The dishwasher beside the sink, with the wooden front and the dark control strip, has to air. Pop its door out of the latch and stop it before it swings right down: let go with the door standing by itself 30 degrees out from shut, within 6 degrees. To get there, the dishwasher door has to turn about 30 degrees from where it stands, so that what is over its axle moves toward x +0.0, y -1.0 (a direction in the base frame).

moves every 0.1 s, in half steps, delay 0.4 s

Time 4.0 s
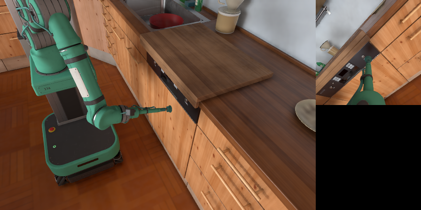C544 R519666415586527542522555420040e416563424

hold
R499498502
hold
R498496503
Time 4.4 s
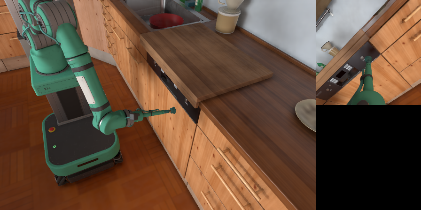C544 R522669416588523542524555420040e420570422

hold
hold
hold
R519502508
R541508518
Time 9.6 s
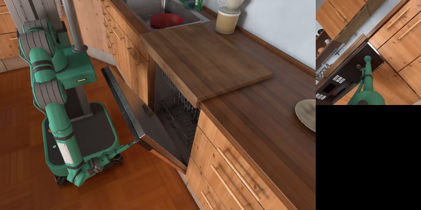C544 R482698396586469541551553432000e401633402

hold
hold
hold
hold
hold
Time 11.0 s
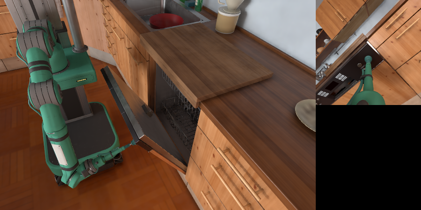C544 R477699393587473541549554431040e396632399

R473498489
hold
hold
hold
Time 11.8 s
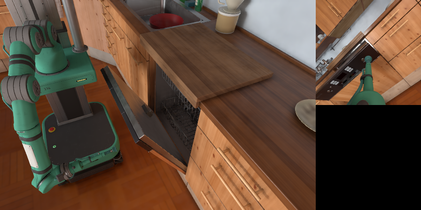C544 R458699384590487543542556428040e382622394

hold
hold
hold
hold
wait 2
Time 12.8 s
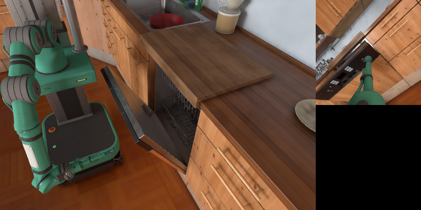C544 R458699384590487543542556428040e382623394

hold
hold
hold
hold
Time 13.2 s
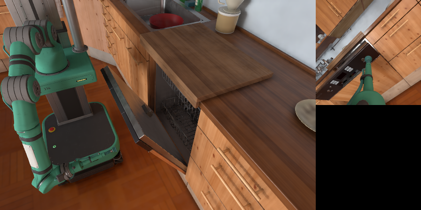C544 R458699384590487543542556428040e382623394

done
